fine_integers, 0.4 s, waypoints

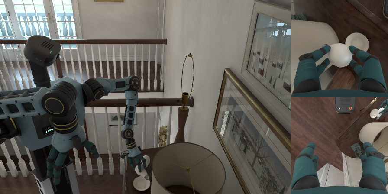R 492 -127 1475, 0 0 -100, 0 100 0, 112, tips 19 -66 131, 19 66 131, -19 66 131, -19 -66 131. L 309 338 930, 58 -11 -80, -80 12 -59, 40, tips 19 28 130, 19 -28 131, -19 -31 131, -19 31 131. Camera 951 -326 1973, -58 64 -51, 74 68 1
49198,-12694,147489,-18,-31409,10,11170,1858,-6584,13116,1857,6568,13122,-1857,6568,13122,-1857,-6568,13122,30940,33773,92953,-17268,20250,-6815,4038,1857,2822,13008,1857,-2836,13056,-1857,-3061,13077,-1857,3056,13071

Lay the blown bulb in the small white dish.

49212,-12746,147473,-29,-31415,-8,11170,1858,-6583,13117,1857,6567,13123,-1857,6567,13122,-1857,-6567,13123,30234,34536,89060,-20501,15893,-5137,2555,1878,2113,12916,2057,-1736,12856,-1657,-1475,12766,-1657,1522,12705
